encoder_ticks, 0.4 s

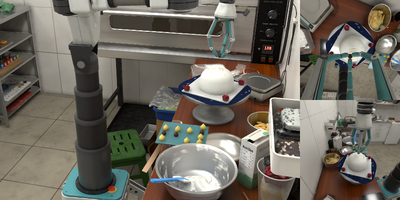R joints 95 13 -94 71 -86 95 -11, 552 28 1070, -5 -10 -99, -36 -92 12, 12, tips 0 -12 199, 11 7 199, -12 7 199. Torso joints 451. Base. Camera 475 -1476 1628, -12 88 -46, 99 13 -1
3129,2196,974,2859,1074,3129,1928,12,0,-12,199,11,7,199,-12,7,199,451,0,0,2048

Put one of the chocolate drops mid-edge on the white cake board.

3069,2054,944,2666,1041,3091,1874,0,0,-9,198,6,4,198,-8,4,198,451,0,0,2048
